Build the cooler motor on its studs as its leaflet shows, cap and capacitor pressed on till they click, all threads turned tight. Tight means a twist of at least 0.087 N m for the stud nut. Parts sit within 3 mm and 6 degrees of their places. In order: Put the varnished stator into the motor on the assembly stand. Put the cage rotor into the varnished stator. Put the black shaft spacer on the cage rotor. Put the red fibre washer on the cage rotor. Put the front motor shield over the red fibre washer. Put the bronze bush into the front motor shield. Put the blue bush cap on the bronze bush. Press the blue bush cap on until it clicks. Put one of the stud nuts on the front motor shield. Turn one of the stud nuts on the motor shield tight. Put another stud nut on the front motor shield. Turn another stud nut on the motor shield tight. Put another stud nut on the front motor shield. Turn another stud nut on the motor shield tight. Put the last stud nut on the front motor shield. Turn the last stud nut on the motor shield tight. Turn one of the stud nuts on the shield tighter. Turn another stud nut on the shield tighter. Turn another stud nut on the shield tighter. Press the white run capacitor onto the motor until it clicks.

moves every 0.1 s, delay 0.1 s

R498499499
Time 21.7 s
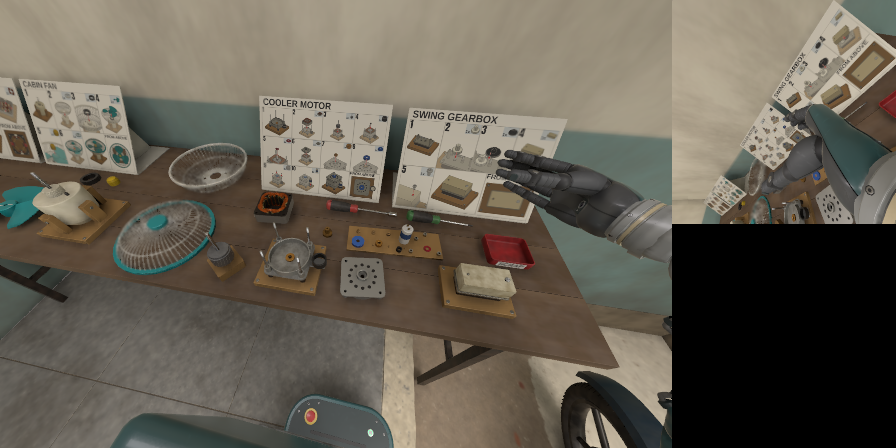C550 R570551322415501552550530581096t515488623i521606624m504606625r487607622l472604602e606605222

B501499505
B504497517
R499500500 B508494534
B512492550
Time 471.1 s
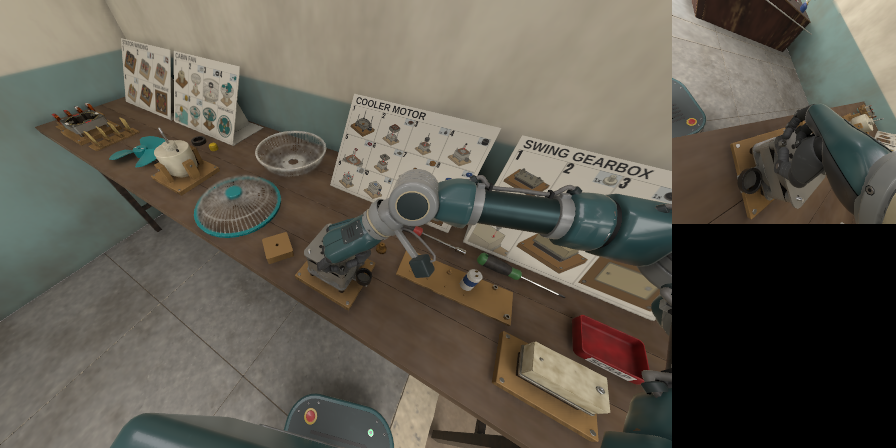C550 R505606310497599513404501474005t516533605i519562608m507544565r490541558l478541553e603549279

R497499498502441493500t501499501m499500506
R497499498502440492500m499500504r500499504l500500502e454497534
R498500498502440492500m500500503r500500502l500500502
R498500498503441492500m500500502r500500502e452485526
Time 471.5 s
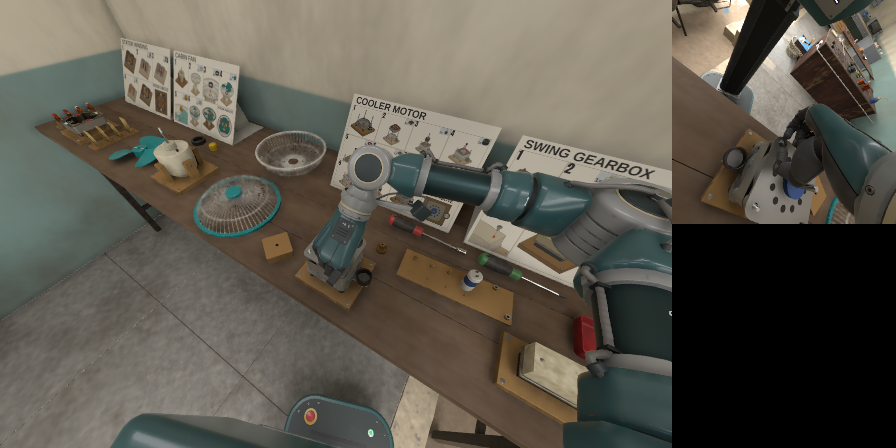C550 R505606310496599512457509410006t517532606i518562608m506543573r490540564l478540556e588552292

R499500498503441492500r500500502
R499500498503441491500l500500502e455479517
R500501498503441491500e458472512
R500500499503455493500l501500501
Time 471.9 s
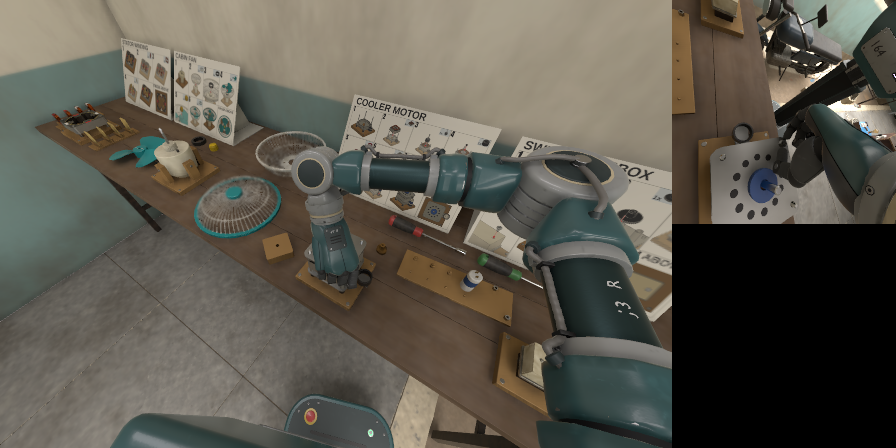C550 R504607309496599512532512406006t517532606i518562608m506543574r490540566l478539558e569547301

R500500499502479496500
R500500500501495498500
hold
hold
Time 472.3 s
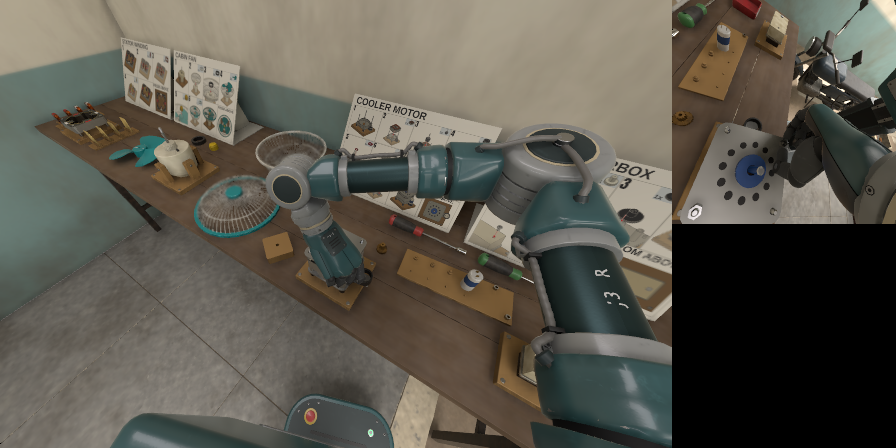C550 R505606309498599512567511427006t517532606i518562608m506543574r490540566l479539559e562541303

Rt500505500i500495500
R499500499500501500500
R500500499500503501500
R500500500500507501500i500499500
R499500500499522502500t500501500i500501500e509502498
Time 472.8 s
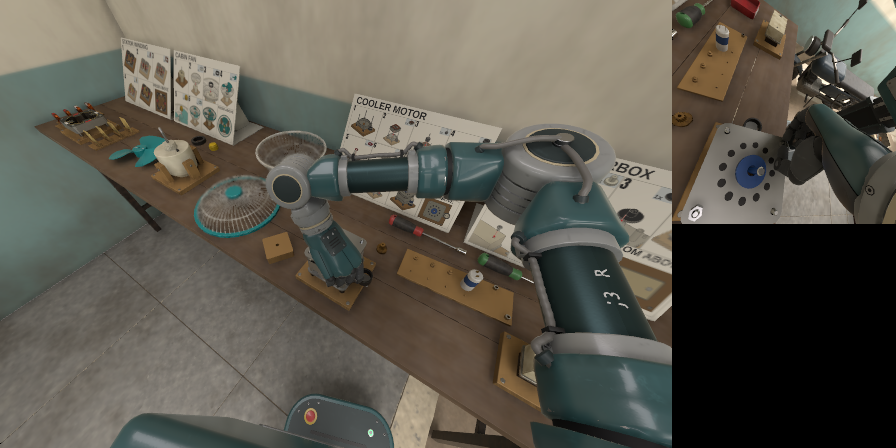C550 R505606309497599513566511425000t517536606i518559608m506543574r490540566l479539559e563541303

R499500501499542505500t501499498i501497498
R500500501499554507500t501504496i502491495m500500497r500500497l500500498e535508489
R500500501498558508500t501509494i502486493
R499499501498559508500t501510495i502486493m500500497r500500497l500500497e545508480
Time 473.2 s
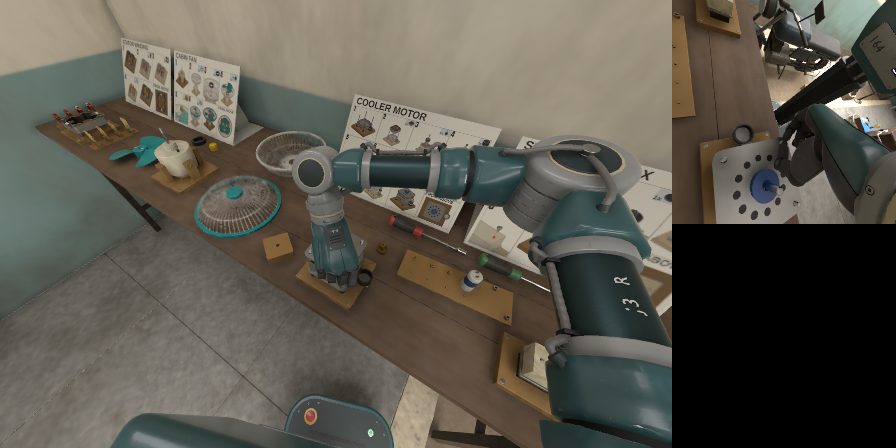C550 R505606309498599513518513403000t518536605i519559608m506543573r490540565l479539559e571544300

R499499502498560508500t501512494m500500497r500500497
R500500502498559507500t502512494i503486492m500500497r500500497l501501498e547503471
R501500501498559507500m500500497r500500497l501501498e544497468
R501500501499556507500m500500497r500500497l501501498
